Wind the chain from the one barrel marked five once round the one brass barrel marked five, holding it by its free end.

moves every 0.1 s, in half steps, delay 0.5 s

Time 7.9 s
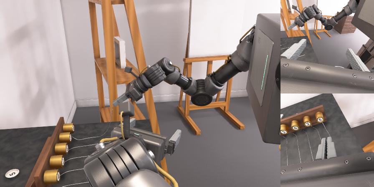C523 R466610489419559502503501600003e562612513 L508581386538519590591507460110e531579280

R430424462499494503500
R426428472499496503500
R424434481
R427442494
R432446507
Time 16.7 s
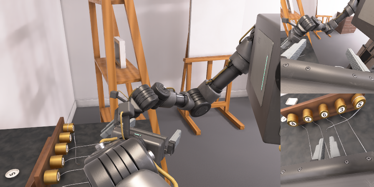C523 R462626448425566496494500600014e559616495 L508581385538519590591507460110e531579280

hold
hold
hold
hold
hold
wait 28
done
